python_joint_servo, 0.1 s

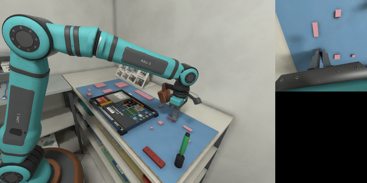R joints 19 16 92 0 72 -129, 764 -247 52, 0 0 -100, -94 -34 0, 11. Camera 328 -593 431, 46 78 -43, 87 -49 5
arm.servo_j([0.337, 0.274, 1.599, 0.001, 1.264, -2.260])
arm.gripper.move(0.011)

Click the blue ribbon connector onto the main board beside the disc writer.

arm.servo_j([0.289, 0.193, 1.682, 0.001, 1.263, -2.187])
arm.gripper.move(0.000)
